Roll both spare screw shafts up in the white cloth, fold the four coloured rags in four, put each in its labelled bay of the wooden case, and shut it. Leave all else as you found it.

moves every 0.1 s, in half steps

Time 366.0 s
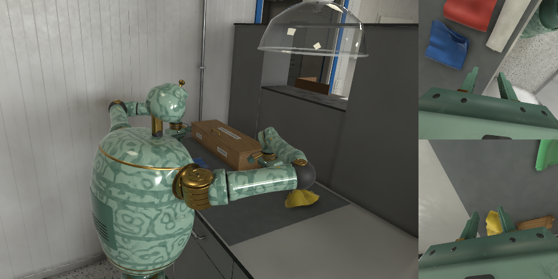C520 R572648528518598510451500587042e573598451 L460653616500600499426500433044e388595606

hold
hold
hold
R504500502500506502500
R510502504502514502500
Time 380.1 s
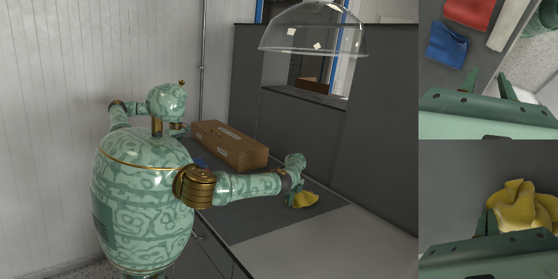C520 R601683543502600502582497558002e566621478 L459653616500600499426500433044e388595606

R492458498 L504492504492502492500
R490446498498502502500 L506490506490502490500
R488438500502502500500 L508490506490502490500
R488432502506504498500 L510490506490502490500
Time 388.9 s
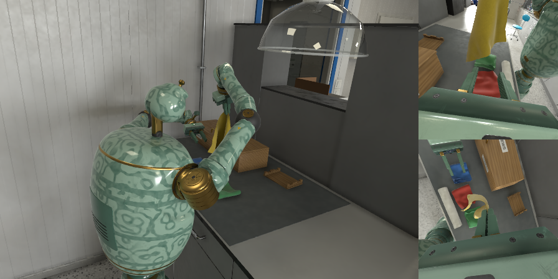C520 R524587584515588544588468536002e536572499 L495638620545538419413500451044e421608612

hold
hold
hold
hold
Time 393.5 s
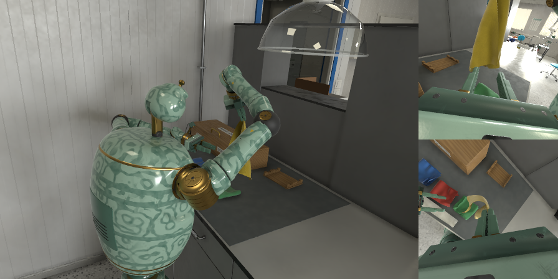C520 R541587560535588532594468487002e550568482 L509633577587513452452502412041e390615608

R514498480498512500500 L508494466496486496500
R512500482500510500500 L506496472496488496500
R508500486500508500500 L506496480
R504498490 L504498486500496498500
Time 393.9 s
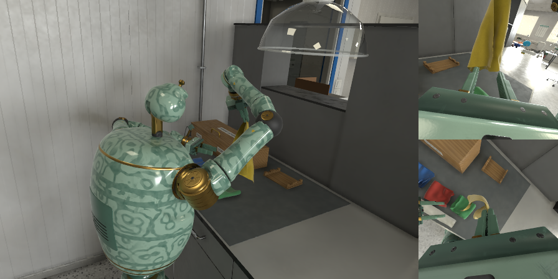C520 R544587556537588528592468480002e551568480 L511632570591509460460500408041e391618608

R500498496500502500500
hold
L500498498
hold
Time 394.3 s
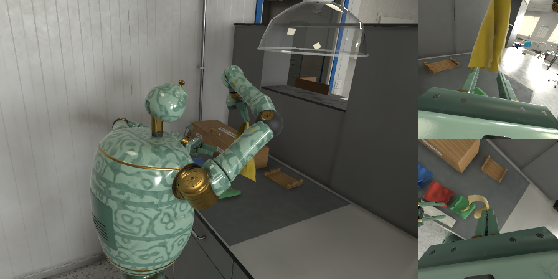C520 R544587555537588528592468479002e551567480 L511632570592509461461501408041e391619608

hold
hold
hold
hold
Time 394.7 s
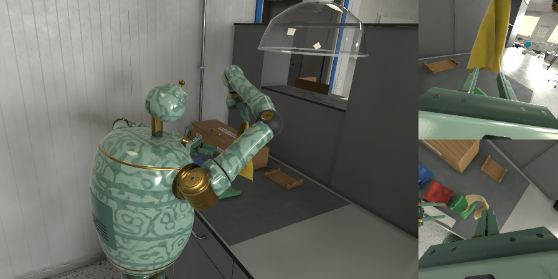C520 R544587555537589528592468479002e551567480 L511632569592509461461501408041e391619608

hold
hold
hold
hold
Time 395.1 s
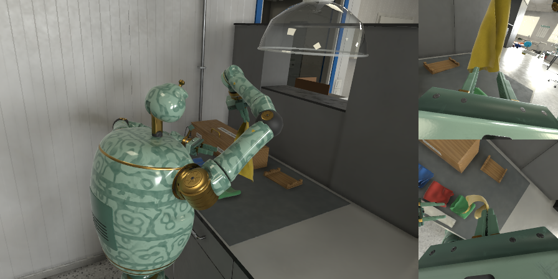C520 R544587555537589528592468479002e551567480 L511632569592509461461501408041e391619608

hold
hold
hold
hold
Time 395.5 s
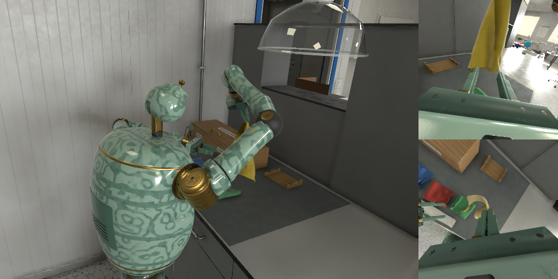C520 R544587555537589528592468479002e551567480 L511632569592509461461501408041e391619608

hold
hold
hold
hold
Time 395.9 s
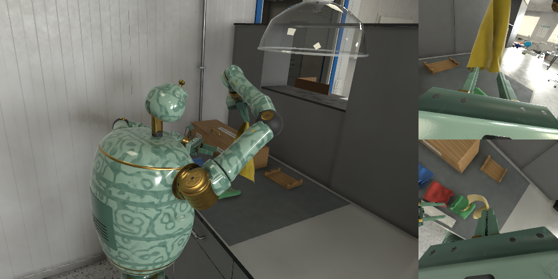C520 R544587555537589528592468479002e551567480 L511632569592509461461501408041e391619608

hold
hold
hold
hold
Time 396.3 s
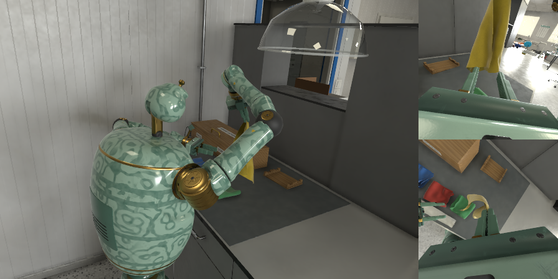C520 R544587555537589528592468479002e551567480 L511632569592509461461501408041e391619608

hold
hold
hold
hold
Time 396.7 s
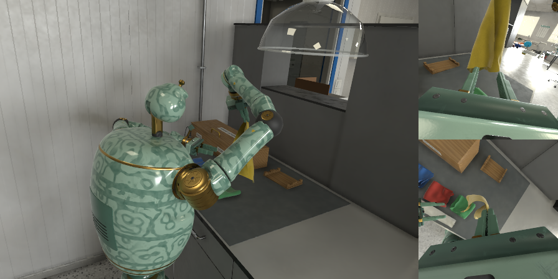C520 R544587555537589528592468479002e551567480 L511632569592509461461501408041e391619608

hold
hold
hold
hold
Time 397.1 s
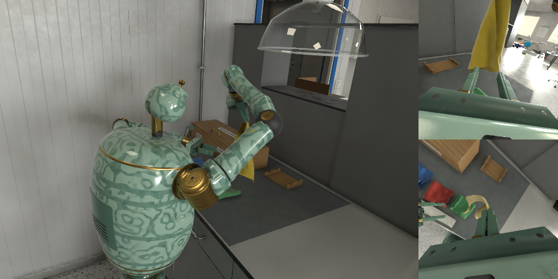C520 R544587555537589528592468479002e551567480 L511632569592509461461501408041e391619608

hold
hold
hold
hold
hold
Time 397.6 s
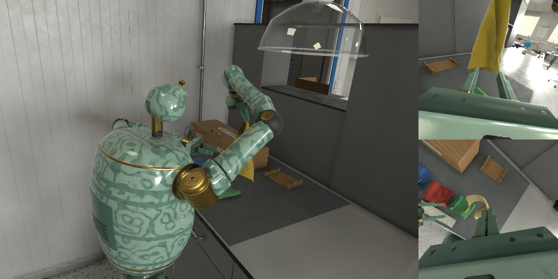C520 R544587555537589528592468479002e551567480 L511632569592509461461501408041e391619608

hold
hold
hold
hold
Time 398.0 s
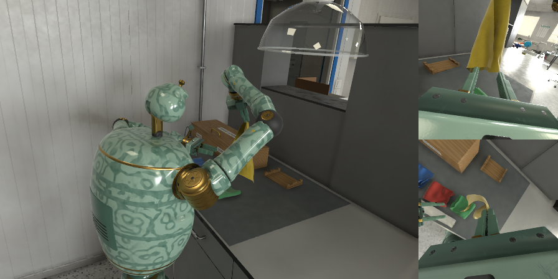C520 R544587555537589528592468479002e551567480 L511632569592509461461501408041e391619608

hold
hold
hold
hold
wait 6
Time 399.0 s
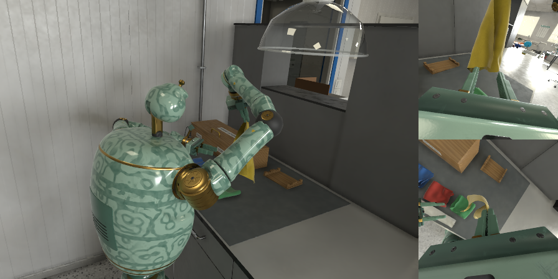C520 R544587555537589528592468479002e551567480 L511632569592509461461501408041e391619608

hold
hold
hold
hold
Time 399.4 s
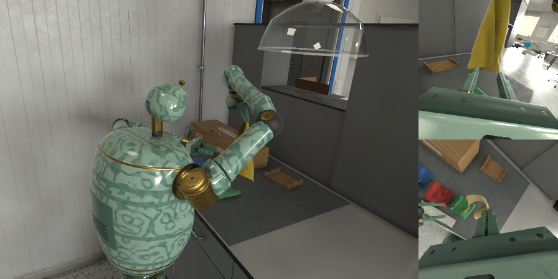C520 R544587555537589528592468479002e551567480 L511632569592509461461501408041e391619608

hold
hold
hold
hold
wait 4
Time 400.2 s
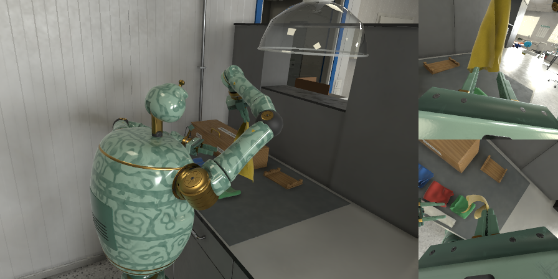C520 R544587555537589528592468479002e551567480 L511632569592509461461501408041e391619608

hold
hold
hold
hold
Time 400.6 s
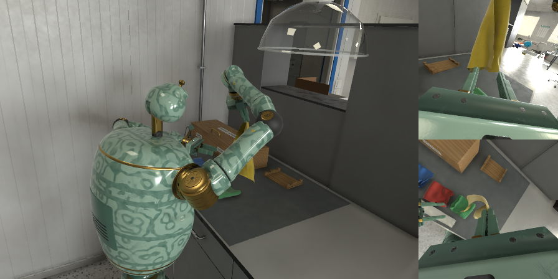C520 R544587555537589528592468479002e551567480 L511632569592509461461501408041e391619608

hold
hold
hold
hold
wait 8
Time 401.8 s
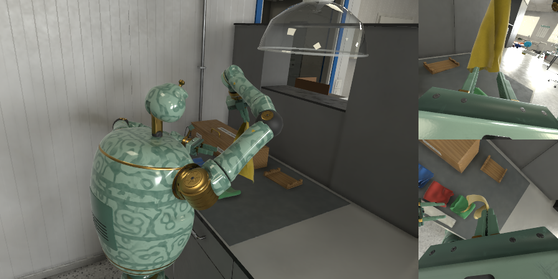C520 R544587555537589528592468479002e551567480 L511632569592509461461501408041e391619608

hold
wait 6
L504500496
L508500492500500500497
L514502488
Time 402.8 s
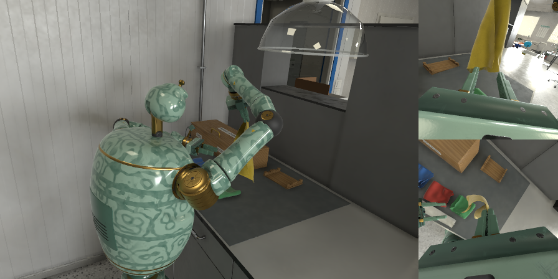C520 R544587555537589528592468479002e551567480 L512632569592509461461501408041e392619608

L518502486
L520502484
L522502484
L524502484
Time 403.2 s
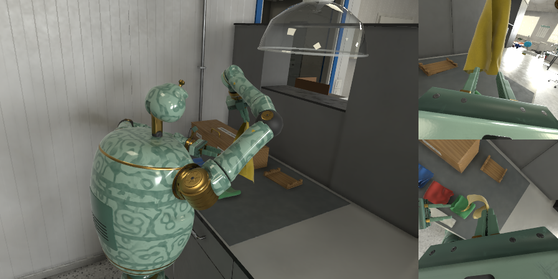C520 R544587555537589528592468479002e551567480 L516633566592509461461501408038e398620610

L524502484
L524502486498500500497
L524502486
L524502486
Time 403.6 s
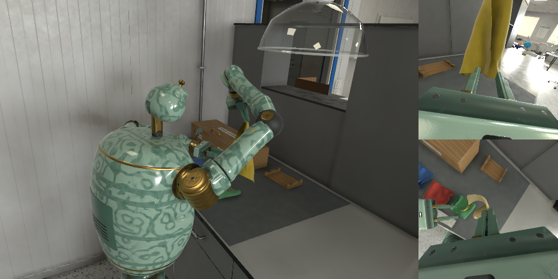C520 R544587555537588528592468479002e551567480 L521633563592508461461500408035e405622611

L526502488
L522502490
L518500492e520512500
L514500494e514512500
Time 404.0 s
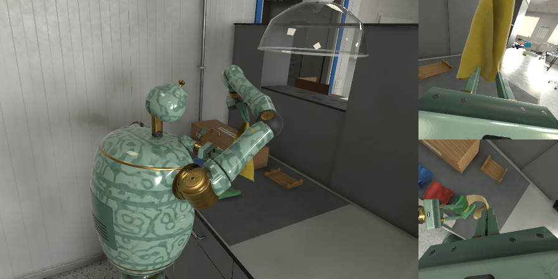C520 R544587555537589528592468479002e551567480 L527634560592508461461500408035e411624611

L510500496e512506500
Le506502500
hold
hold
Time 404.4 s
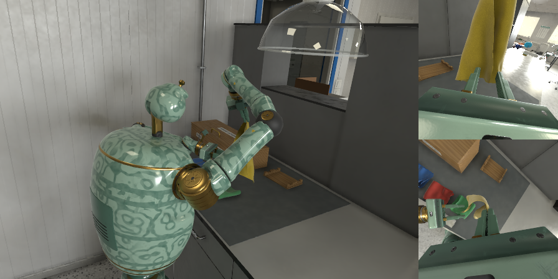C520 R544587555537589528592468479002e551567480 L528634560592508461461500408035e412625611

hold
hold
L500498498500500500482
hold
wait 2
